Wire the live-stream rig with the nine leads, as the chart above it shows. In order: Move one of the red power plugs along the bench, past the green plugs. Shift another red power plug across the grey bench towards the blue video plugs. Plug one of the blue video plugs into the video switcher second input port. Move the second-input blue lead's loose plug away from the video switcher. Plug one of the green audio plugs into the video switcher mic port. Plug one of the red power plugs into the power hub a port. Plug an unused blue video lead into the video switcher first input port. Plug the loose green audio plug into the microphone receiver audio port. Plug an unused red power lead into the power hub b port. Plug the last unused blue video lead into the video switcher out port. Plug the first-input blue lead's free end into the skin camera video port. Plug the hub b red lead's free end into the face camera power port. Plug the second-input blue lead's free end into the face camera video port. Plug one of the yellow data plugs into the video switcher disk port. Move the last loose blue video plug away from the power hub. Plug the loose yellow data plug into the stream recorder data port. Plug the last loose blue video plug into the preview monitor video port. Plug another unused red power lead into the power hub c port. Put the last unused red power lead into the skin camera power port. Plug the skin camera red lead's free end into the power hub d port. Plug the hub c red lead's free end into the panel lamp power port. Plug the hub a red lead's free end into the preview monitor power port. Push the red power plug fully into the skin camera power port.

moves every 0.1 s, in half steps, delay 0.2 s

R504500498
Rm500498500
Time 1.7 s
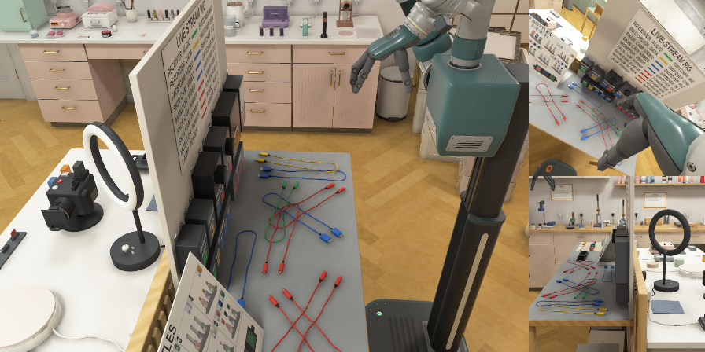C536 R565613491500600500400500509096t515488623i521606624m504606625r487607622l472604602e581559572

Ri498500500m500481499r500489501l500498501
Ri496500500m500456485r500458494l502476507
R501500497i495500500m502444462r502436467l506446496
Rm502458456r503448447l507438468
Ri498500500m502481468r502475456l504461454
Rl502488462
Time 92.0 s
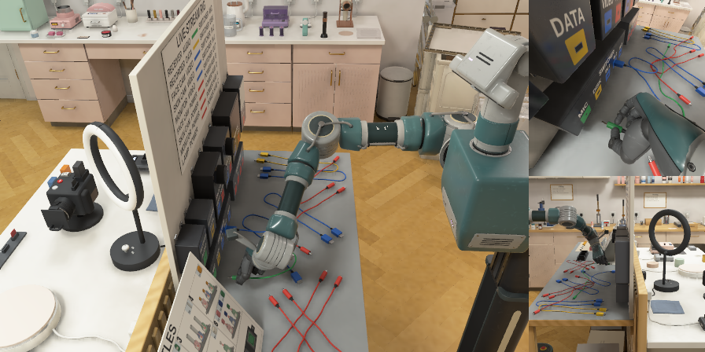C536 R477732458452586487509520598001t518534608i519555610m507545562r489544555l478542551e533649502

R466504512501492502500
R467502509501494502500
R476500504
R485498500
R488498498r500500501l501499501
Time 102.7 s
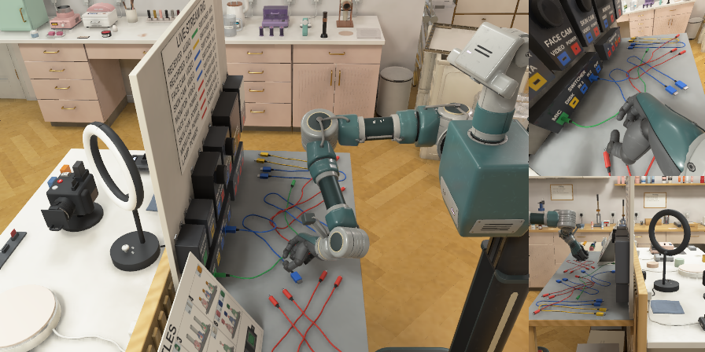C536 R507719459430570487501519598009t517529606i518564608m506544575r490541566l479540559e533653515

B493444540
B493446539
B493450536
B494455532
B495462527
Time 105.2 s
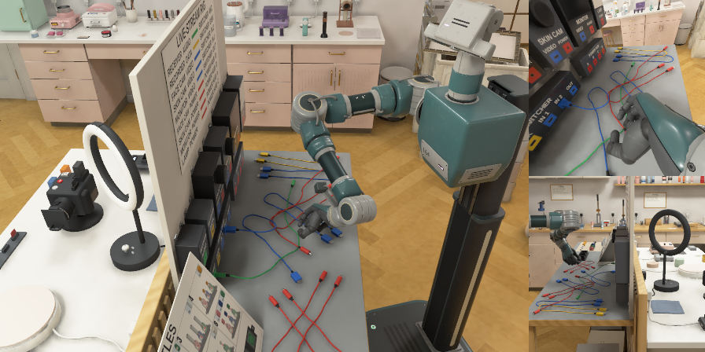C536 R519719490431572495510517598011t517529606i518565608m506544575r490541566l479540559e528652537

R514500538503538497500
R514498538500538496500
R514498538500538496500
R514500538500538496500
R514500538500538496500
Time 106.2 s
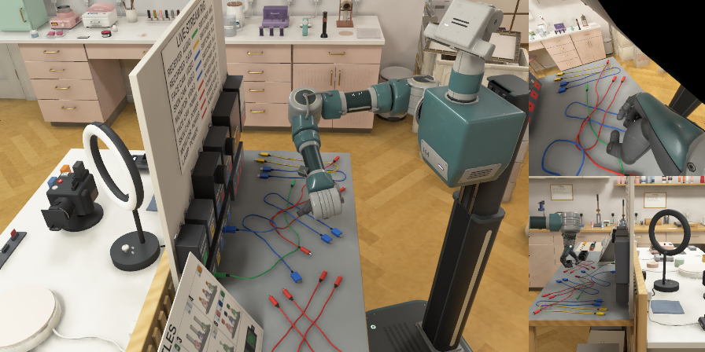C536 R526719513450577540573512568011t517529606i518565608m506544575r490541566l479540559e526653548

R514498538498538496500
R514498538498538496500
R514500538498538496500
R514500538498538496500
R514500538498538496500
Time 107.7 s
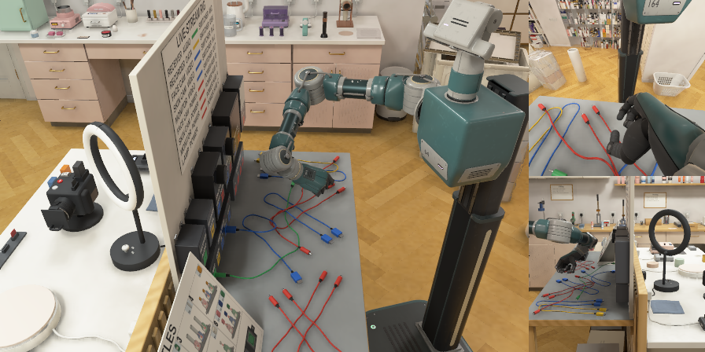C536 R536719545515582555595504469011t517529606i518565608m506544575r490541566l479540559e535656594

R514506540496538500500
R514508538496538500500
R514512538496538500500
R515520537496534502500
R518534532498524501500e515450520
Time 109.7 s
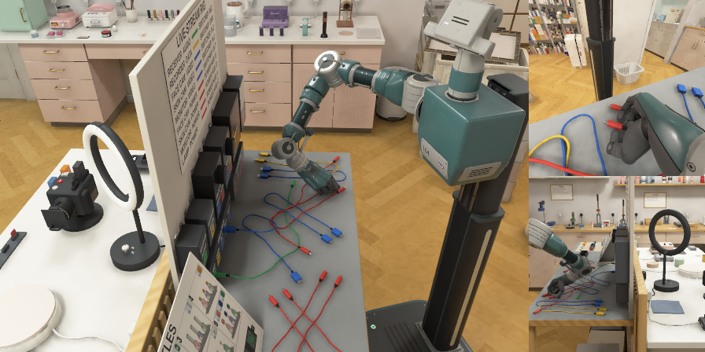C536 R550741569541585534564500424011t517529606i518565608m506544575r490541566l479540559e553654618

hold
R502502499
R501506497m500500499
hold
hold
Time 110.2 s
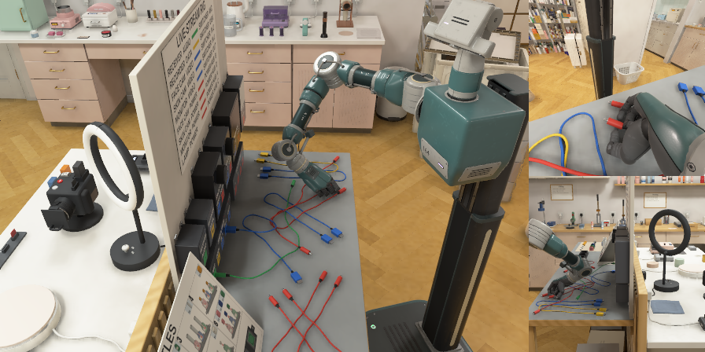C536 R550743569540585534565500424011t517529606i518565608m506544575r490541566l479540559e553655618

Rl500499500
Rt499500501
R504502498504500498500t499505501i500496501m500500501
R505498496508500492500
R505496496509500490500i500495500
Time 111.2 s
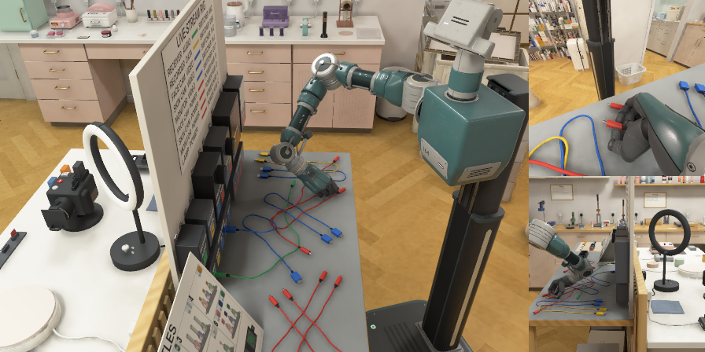C536 R550742568544581537565500424003t517533607i518558609m506544574r490540566l479539559e551655616

Rt503525483i505477482l501500497
Rt503521487i505480486m500500497r500500497l501501497
Rt502520488i504481487m500500497r500500497
R502498499m500500497r500500497l500500498
R502494499t503522485i505478484m500500497r500500497l500500498
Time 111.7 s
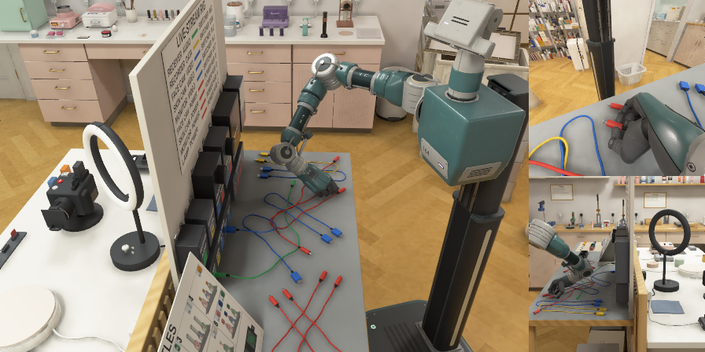C536 R550742568544581538565500424000t518535606i518557608m507544572r490540563l479539557e551655616

R504488498i505478483m500500497l500500498
R504476498t502518488i504481487m500500497r500501497l500501498
R502456499t501514491i503485490m500500497l500501498
R497438497502494499500t501512492i503486491m500500497r500501497l500501498
R488432492501480502500m500500497
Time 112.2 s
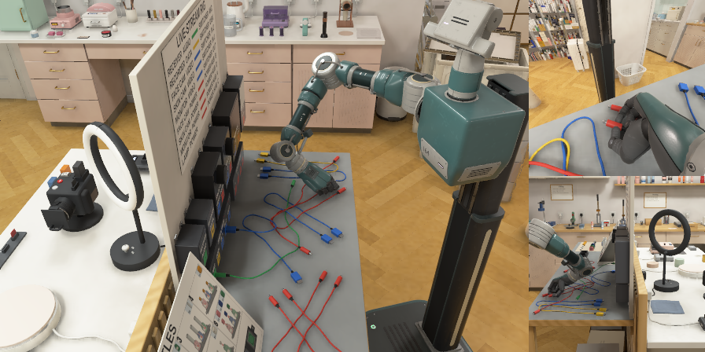C536 R550740568544581538565500424000t518535606i518557609m507544567r490540559l479540553e552654617

R478436488502468504500t501516490i503484489m500501498r499501499l500501499
R473448487502462506500t502519488i504482487e470472469
R473458487504462505500t503521486i505480485r499502499
R474462489502462506500t502518489i503483488m500501499l500500499
R474462489502460504500t502513492i503487491
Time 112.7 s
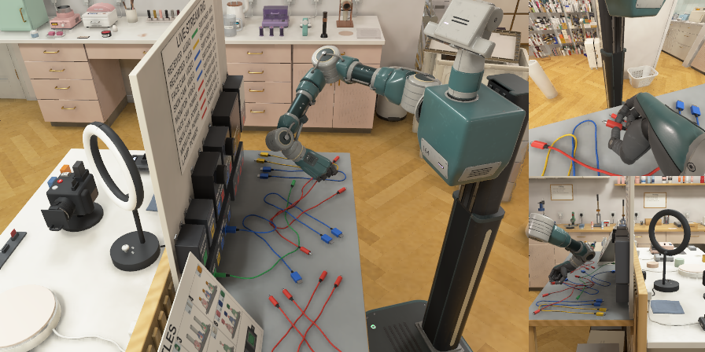C536 R547725567536582545576502435001t518535606i519556608m507544563r490542556l478542551e550648615

R474462489500460504500t501513493i503487492
R473464487500460506500
R475466487500462506500
R475468487500462504500
R474472489500460504500
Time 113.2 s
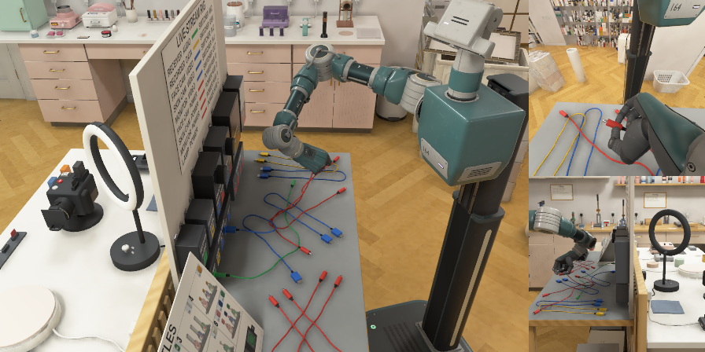C536 R537714565511583555595507470001t518535606i518556608m507545562r490543555l478542550e543642607

R474478489500460504500
R474484489500462504500e488480477
R474490489498462505500
R474496489498460505500
R474498489498460505500
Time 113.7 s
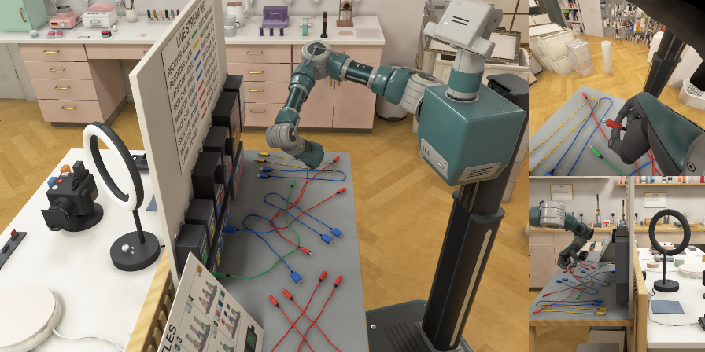C536 R529708562487583554599511506001t518535606i518556608m507545562r490543555l478542550e539638600

R474498489498462505500
R474498489496462506500
R475500491495460504500
R475502491497460503500
R475502491497462503500
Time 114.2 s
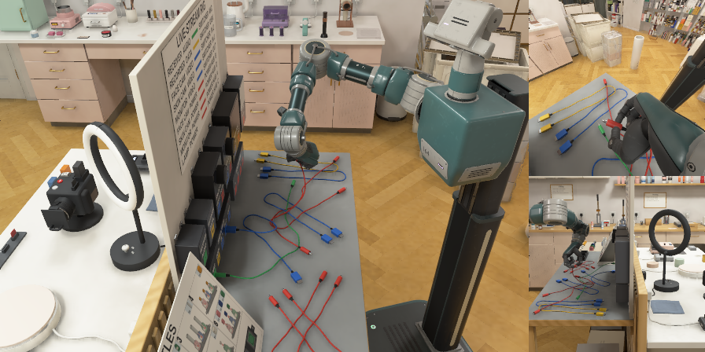C536 R521707559468583545592516537001t518535606i518556608m507545562r490543555l478542550e537635596

R474504489495462504500
R474506489494460502500
R475510491494460502500e505494507
R475518491494462502500
R474526489494462502500
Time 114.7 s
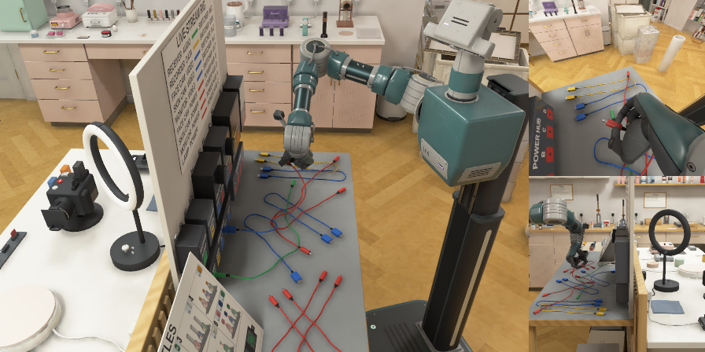C536 R512709556451584524569521569001t518535606i518556608m507545562r490543555l478542550e537635596

R472534490496460502500
R473534492496460502500t501514492i503486491m500500501l500500501
R475536491494460500500t502517490i504483489
R473538492494460500500t502520488i504481486
R470538491496460500500t503522486i505479484l501500500e510526524
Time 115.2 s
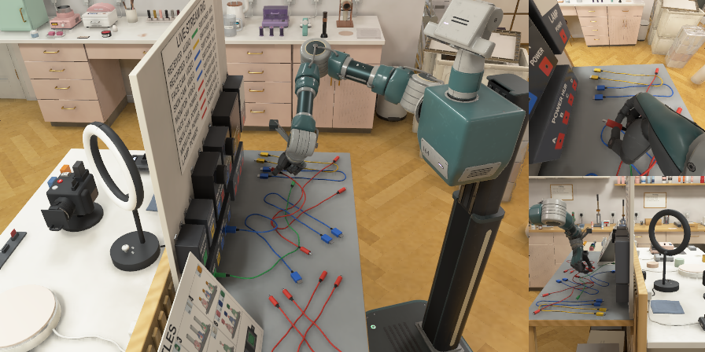C536 R504715553445583504543525587001t518535606i518556608m507545562r490543555l478542550e538636598

R460542493496466500500t503525483i506477481e507536517
R447548498496476500500t503527481i506475479
R441544503498486501500
R443528504
R460512502
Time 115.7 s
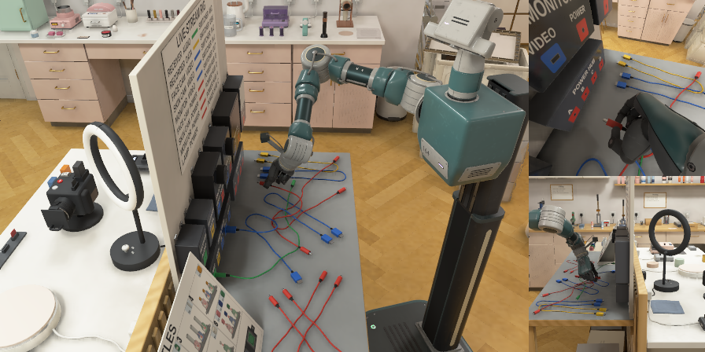C536 R495726551448583481512529595001t518535606i519556608m507545563r490543556l478542551e540643602

R483502501
Rt504525482
R502498499t503521485i505478483m500500499
Rt502517489i504482487m500501497r500501498l500501499
Rt501513492i503486490
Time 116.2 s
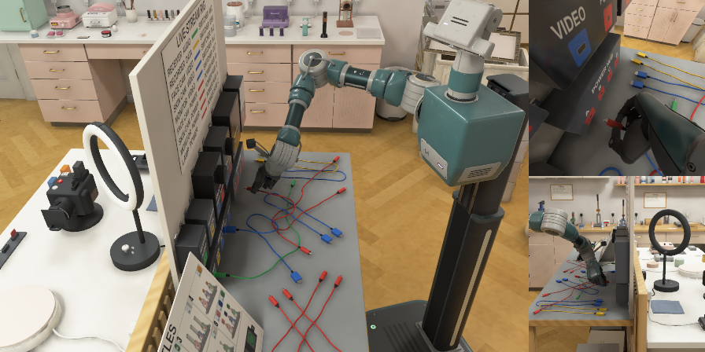C536 R484732551449583479508529595000t518536606i518556608m507545563r490543556l478542551e538645600

Rt501512493i503487491m500500499r500500499
R504498498m500499501r500500501l500499501
hold
hold
hold
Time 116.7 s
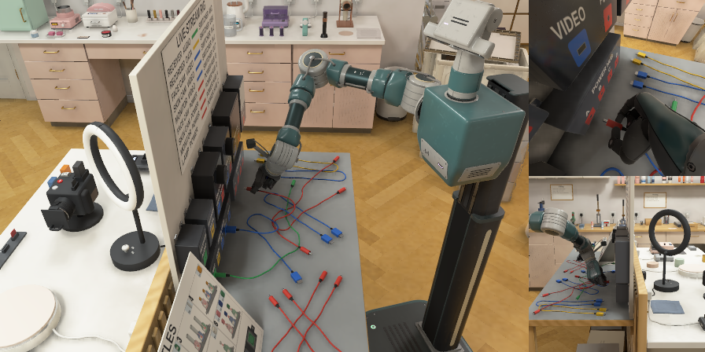C536 R484732551449583479508529595001t518535606i518556608m507546561r490544555l478543550e538645600

hold
R487508501498502496500
R475516502500504494500
R472512501
R478504500499502498500
R486498502
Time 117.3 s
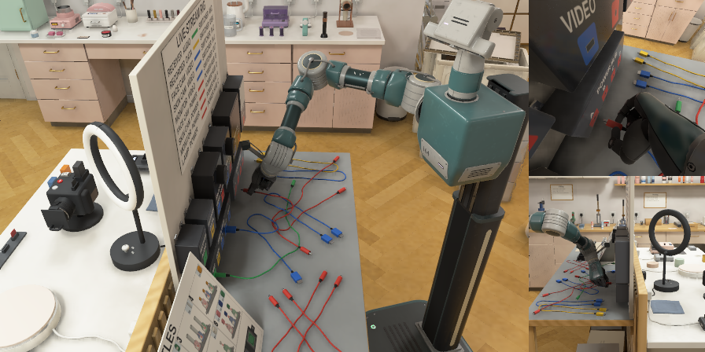C536 R480734552451584479511529595001t518535606i518556608m507545561r490544555l477542551e537646598

R489498500500500500500
R493496499
R497492499
R496490500t502516491i503485489m500500501r500499500l501500500
R497490499t503518489i504482487
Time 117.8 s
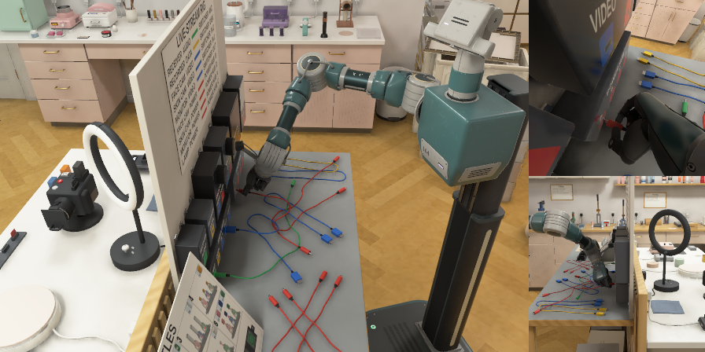C536 R477734552451585479511530595001t517535606i518556608m507545561r490544555l477542551e536647597

R497490499t502516491i503485490
R497490499t503518489i504482487
R493490499500502506500t503521487i504480485
R488492496502502510500t504523484i505478482
R490494496501502508500t504526482i506476480
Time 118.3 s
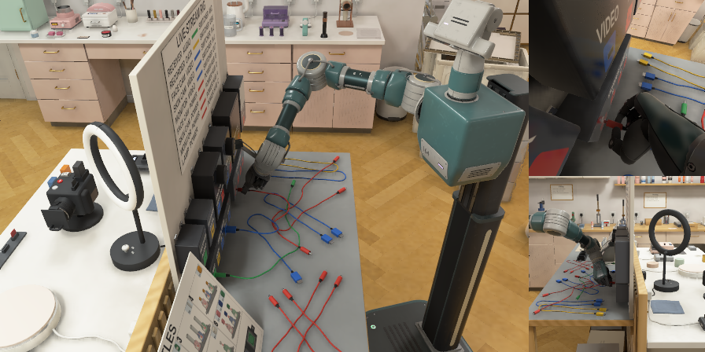C536 R476732552451585479511530595001t517535606i519556608m507545562r490543556l478542551e536646597

Rt505527481i507475478
hold
Rt505526481
hold
R488494498500500506500
R484494498501502513500
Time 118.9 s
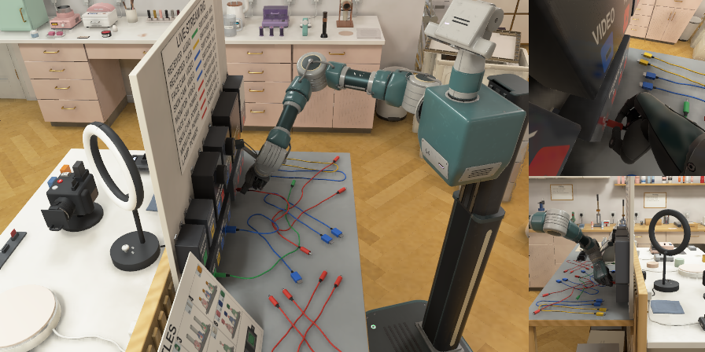C536 R475732552448583481512529595000t517536606i518557609m507545562r490543556l478542551e536647596

R481494497501502513500
R482492494501502508500
R481492495
R476492495
R476492495500500504500t506526481i507472477
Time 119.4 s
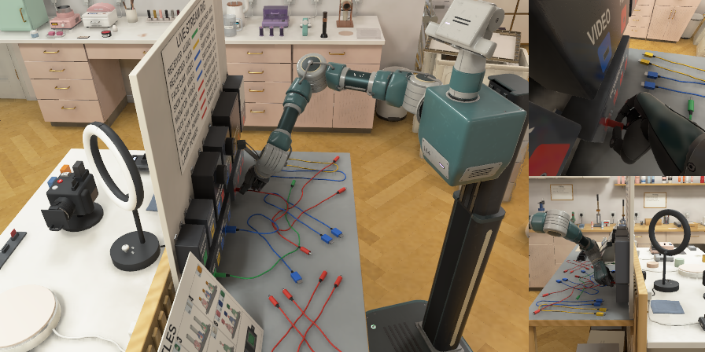C536 R474732552443580482512529595000t516537605i518558609m507545562r490543556l478542551e536647595

hold
hold
hold
R493496499t506522485i506473480m500499501r500500501l500500501
R500498500t505511495i504484490m500499505r500499504l501499503
R502498499t503497500i500499497m500498508r500498509l501498507
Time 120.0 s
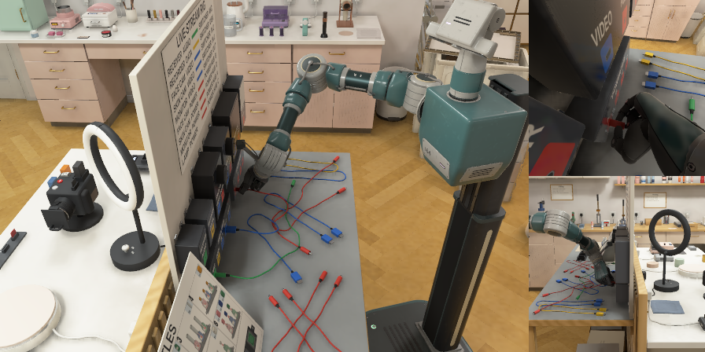C536 R473732552442580483512530595000t514538605i518560609m507545562r490543556l478542551e535647595

R501494497t503491503i500505499m500500506r500499506l501498504
R509478496t502490503i499507499m500501505r500499503e504484505
R524460494t501492501i499506500m499501504r500500503l500500502
R543448495t500498499m500499504l500500503
R557446491t500501499i500500501m500499503l500500502
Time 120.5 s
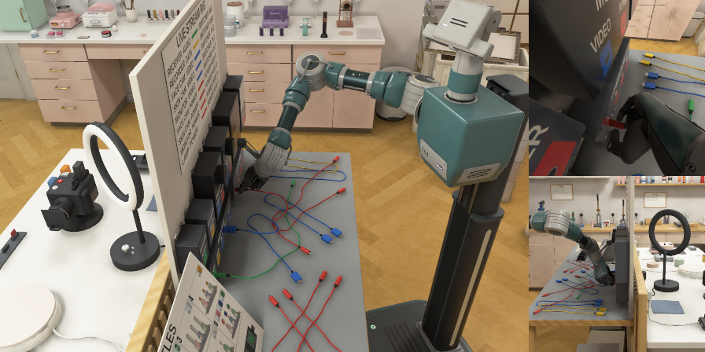C536 R474729551441579482511530595010t517529607i518564607m507544571r490541563l479540556e536646596

R562458478r500499501l500500502
R559468460i500498500
R545482447
R532494446
R518500464
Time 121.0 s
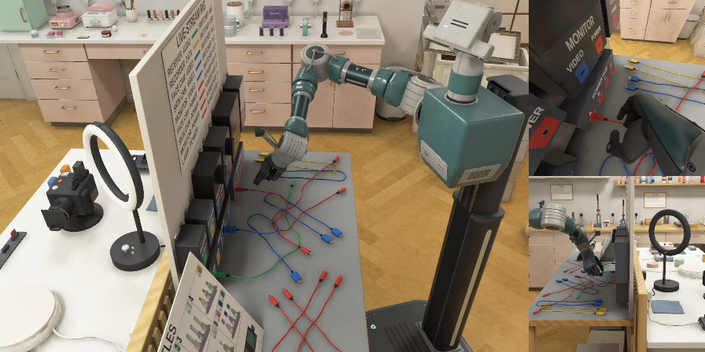C536 R487719548441579482511530595010t518529606i517565608m506543574r490540566l478540559e538640599

hold
hold
hold
hold
Rt500497504i499504506
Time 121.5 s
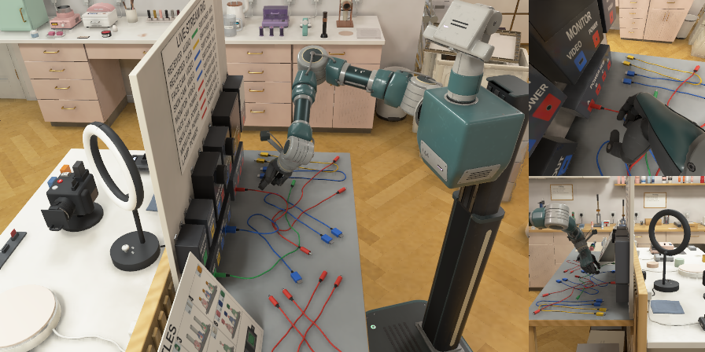C536 R491718540442579482511530595010t518529606i518565608m506543574r490540566l478540560e536640594

Rt500487514i497516515
Rt500472518i497531517
Rt499465512i499535509
Rt499471504
Rt498485499i501510498
Rt498494499
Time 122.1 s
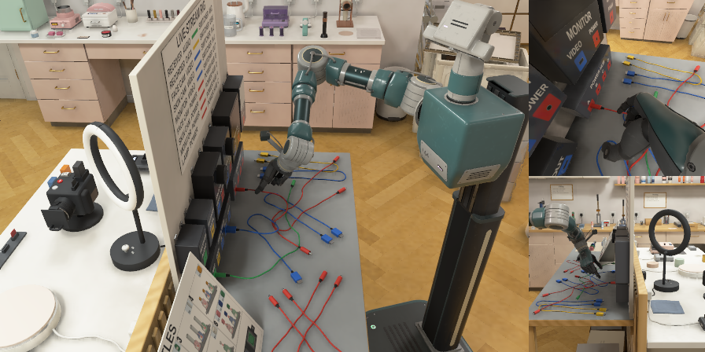C536 R491718540442579482511530595051t517504625i514595626m506543574r490540566l478540560e536640594

hold
R504494498t499507501i500498501e497490499
R516474498t500511501i500492502
R534452494t500512501i500489502
R557442491502496499500t500512500i500488501
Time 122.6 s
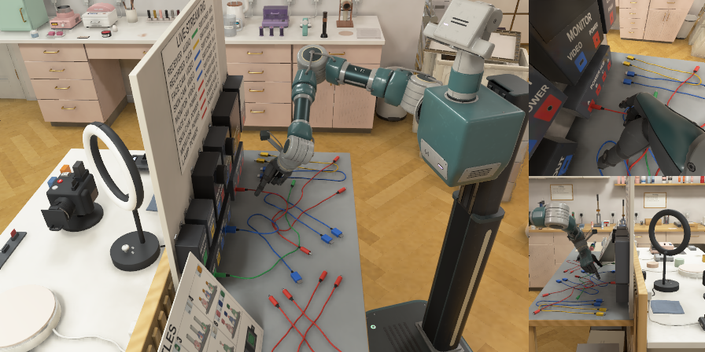C536 R492717540442579482511530595067t515492624i515604624m506543574r490540566l478540560e536640594

R565442490503490501500t500512500i500489500
R541464489503478501500t500512500i500490500
R511488489504468500500t500514500i500490500
R490502491504464500500t500512500i500490500
R485506491505462502500t500510500i500490500
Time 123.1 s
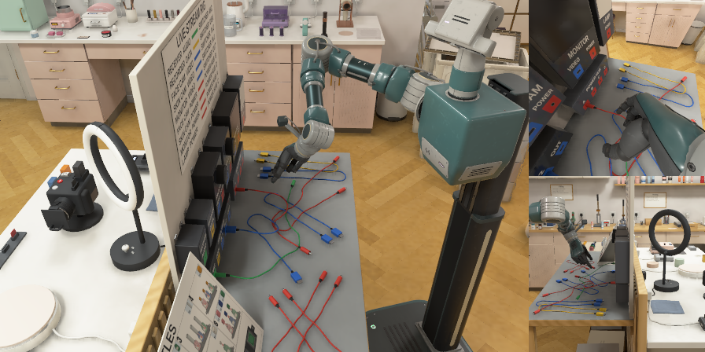C536 R503705538444579477500528596039t515511624i515586626m506543574r490540566l478540560e539633598

R485506489505462502500t500508500i500488500
R487506490505464502500t500502499i500494499e515498520
R487506490503464503500t502520494i503477494m500500498r500501498l501500498e517498519
R489506489503462503500t500502500i500497500m499500500r500501500l501499500
R491506489503462503500t501513497i502485496m500500499r500500499l501500499
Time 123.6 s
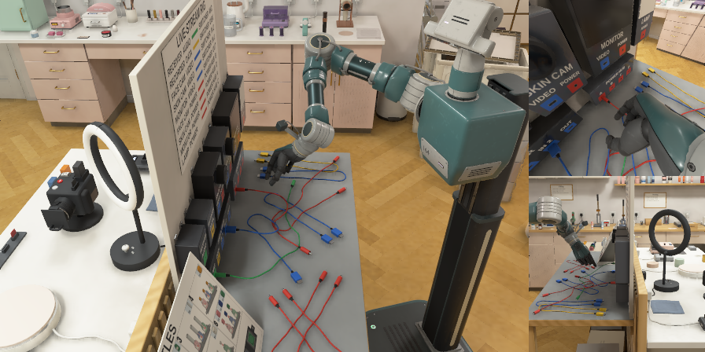C536 R499707535453580463467523592018t515524624i515571625m507543574r490540566l478540560e542633603

R494506490503464503500t499492503i498508503m500500501r500500501l500500501e519518531
R495506489503464503500e522526536
R497506488503462503500i498509502r500500501
R500508489504462505500
R504508488502464506500e522516528
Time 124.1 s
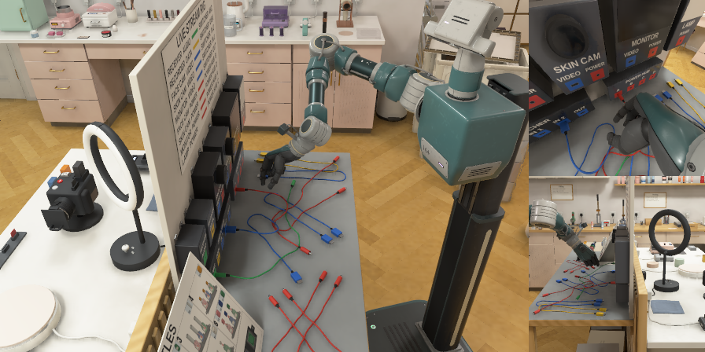C536 R497709532466580451438520576012t515527624i515566626m506543574r490540566l479539559e546636610

R507508486502464504500e525528529
R507506486502464504500
R510506487502462504500e526522526
R514504486502462504500e527522528
R518506486502464504500e522514521
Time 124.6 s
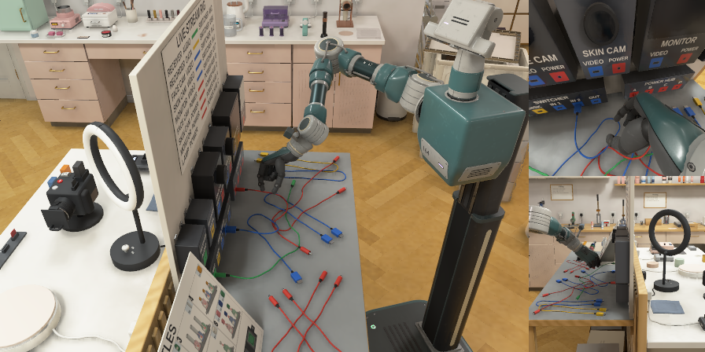C536 R498711529480581444417516553015t515525625i515568625m506543574r490540566l479539559e552641616

R520508485500464506500e521510519
R521508483500462506500e521514519
R525508483500462504500e521514519
R527506482500462504500e517510515
R532506482500464504500e513506510
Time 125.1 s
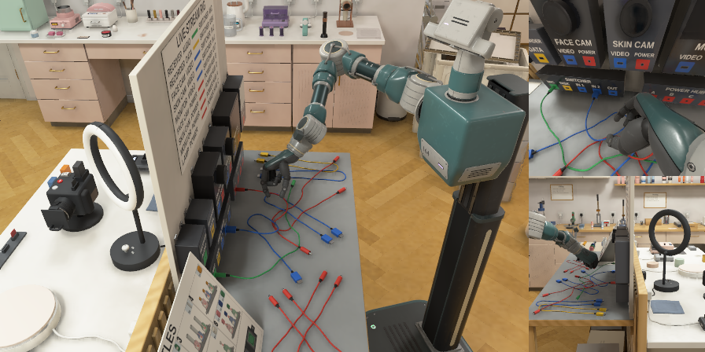C536 R504713525498581441402511518015t515525625i515568625m506543574r490540566l479539559e557645622

R534506482500464504500e513506510
R535506481500462504500e509506505
R540506481499462503500e509504507
R542502481497462503500e505498502
R544502480497462503500
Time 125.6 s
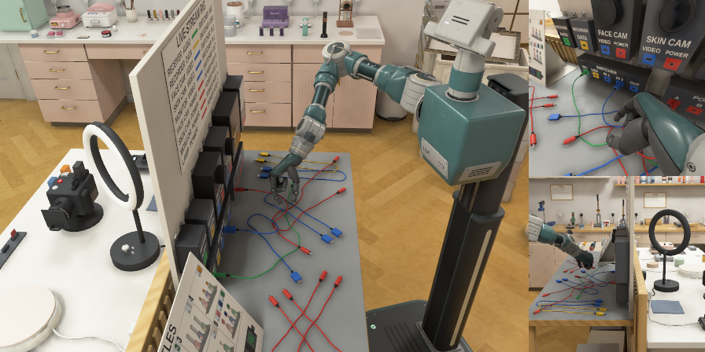C536 R512715521515581443402507484015t515525625i515568625m506543574r490540566l479539559e560647624

R544504480497462503500e497490497
R545508479497462503500e492494492
R547512478497462503500e487492490
R546516476497462503500e485500489
R546522476497466503500e485514489
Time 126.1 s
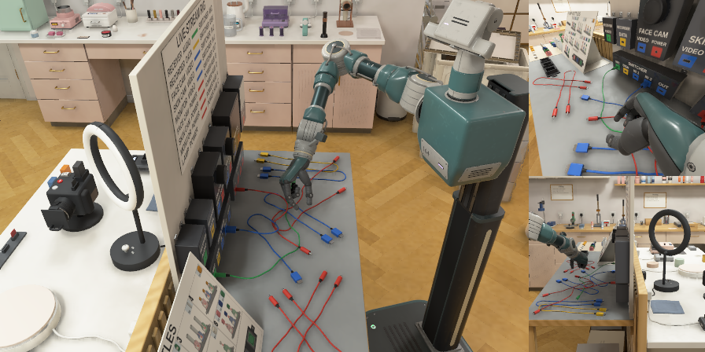C536 R524717516531580448412503452015t515525625i515568625m506543574r490540566l479539559e559646624

R538536478499476503500e485530491
R528540480499488503500
R518528486
R508510494500498500500e502516499
hold
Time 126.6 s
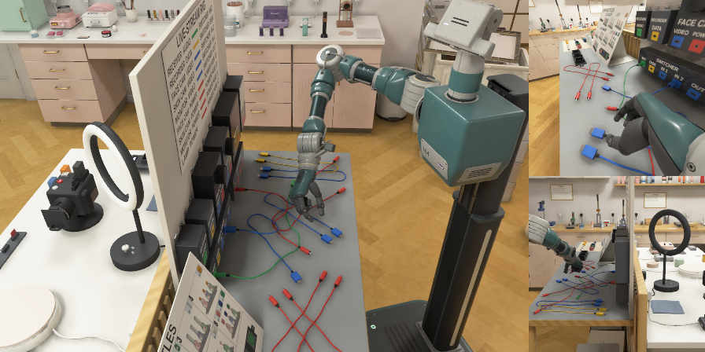C536 R533725512540580454425500434015t515525625i515568625m506543574r490540566l479539559e555650620

hold
hold
hold
R505498496
R511508489
R520526476
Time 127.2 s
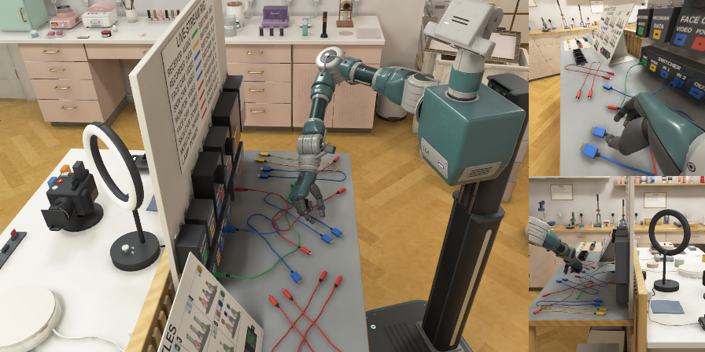C536 R533725512540580455425500434015t515525625i515568625m506543574r490540566l479539559e555651620

R526542468
R526548468501498502500
R519546479
R511540491
R505526496
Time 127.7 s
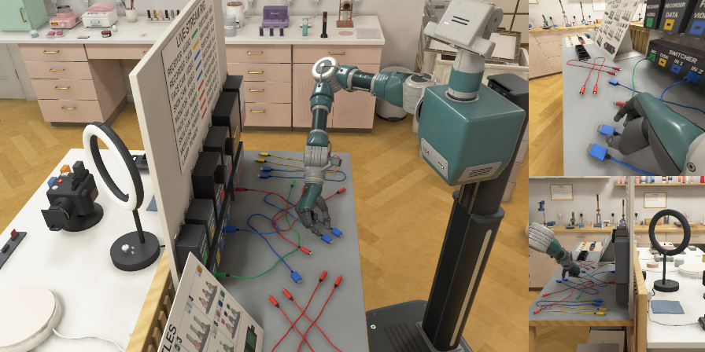C536 R538734506540580456426500433015t515525625i515568625m506543574r490540566l479539559e552658616

hold
R502506499
hold
Rt498500499
Rt498507500i500497501
R503502501t499506500
R505500502i500496500
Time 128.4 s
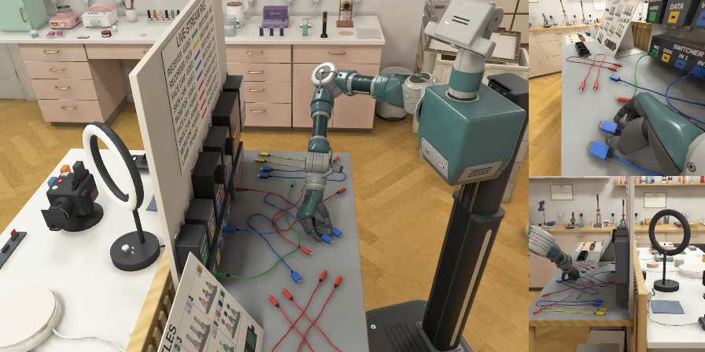C536 R538738505540580455426500433015t516525625i515567625m506543574r490540566l479539559e551663615

Rt499506500i500493500
R504502500t499505500i500492500
Rt499501499i500497499
Rt500510496i501490496m500500499r500500499l500500499
Rt501519493i503481492m500500497r500500497l500500497
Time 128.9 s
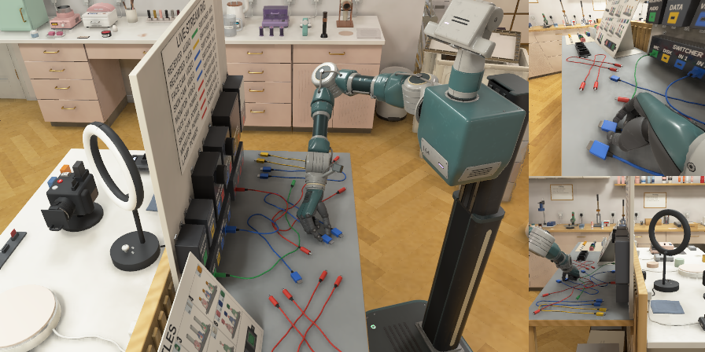C536 R538738505540580455426499433007t516531625i515563627m506543574r490540566l479539559e552663615

Rt502525490i504477490l501500497
Rt502524491m500500497r500500497
R502500499t502524491i504478491m500500497r500500497l501501498
R502498499m500500497l501500498
R502494499t501520493i503481493m500500497r500500497l500500498
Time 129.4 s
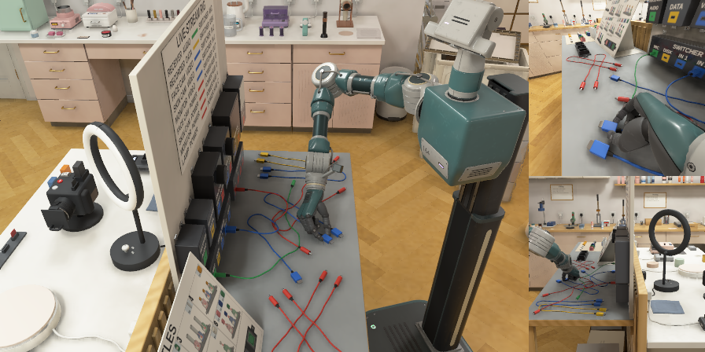C536 R539738505540580455426500433005t516532624i515561625m506544571r490540563l479539557e552663615

R504488498t501514496i502488496m500500497r500500497l500500498
R503474497t500511497i501490497m500500497l500500498
R503456497m500500497r500501497l500501498
R498440494500508500500t501511497i502490497m500500497l500501498
R488428492500520500500m500500497
